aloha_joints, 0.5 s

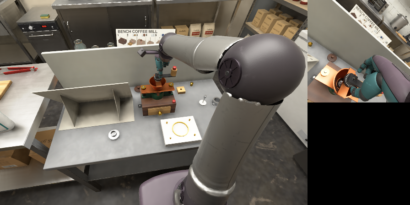R joints 17 18 22 95 -16 32 13, 599 22 1014, 0 0 -100, 100 -1 0, 27, tips 15 18 124, 15 76 125, 7 44 74, -10 40 66, -21 39 59. Torso joints 602. Base. Head -9 50. Camera 18 142 1483, 63 -10 -77, -15 -99 0
[0.298, 0.307, 0.389, 1.663, -0.271, 0.561, 0.228, 0.28, 0.015, 0.018, 0.124, 0.015, 0.076, 0.125, 0.007, 0.044, 0.074, -0.010, 0.040, 0.066, -0.021, 0.039, 0.059, 0.602, 0.000, 0.000, 0.000, -0.156, 0.873]

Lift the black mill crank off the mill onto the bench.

[0.287, 0.321, 0.376, 1.688, -0.291, 0.521, 0.244, 0.28, 0.015, 0.018, 0.124, 0.015, 0.075, 0.125, 0.007, 0.044, 0.074, -0.010, 0.040, 0.066, -0.021, 0.039, 0.060, 0.602, 0.000, 0.000, 0.000, -0.155, 0.873]
